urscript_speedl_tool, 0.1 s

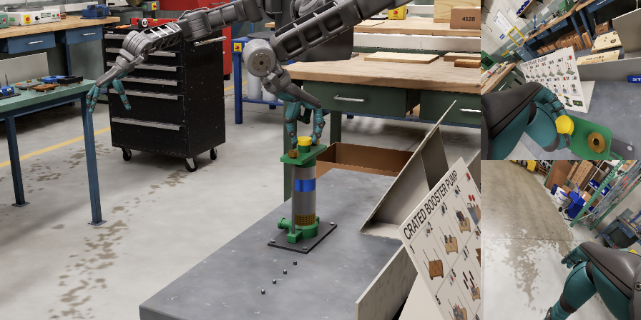R -435 456 2059, 0 100 0, -97 0 -23, 96, tips 15 -12 123, 21 106 124, 4 106 125, -13 107 122. L 142 410 1476, 0 100 0, -95 0 -32, 29, tips 14 -24 124, 24 -68 125, 6 -68 125, -10 -43 56. Base. Camera 663, -1 30 95, 100 2 0

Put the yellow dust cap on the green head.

speedl(in_tool([0.000, 0.000, 0.000, 0.00, 0.00, 0.00]), a=5) # right
rq_move(0) # right
set_thumb([0.000, 0.000, 0.000]) # right
set_index([0.000, 0.000, 0.000]) # right
set_middle([0.000, 0.000, 0.000]) # right
set_ring([0.000, 0.000, 0.000]) # right
speedl(in_tool([0.000, 0.000, 0.000, 0.00, 0.00, 0.00]), a=5) # left
rq_move(215) # left
set_thumb([-0.010, 0.011, -0.001]) # left
set_index([0.002, -0.010, 0.000]) # left
set_middle([0.000, -0.011, -0.001]) # left
set_ring([0.000, 0.000, 0.000]) # left
set_base([0.000, 0.000, 0.00])
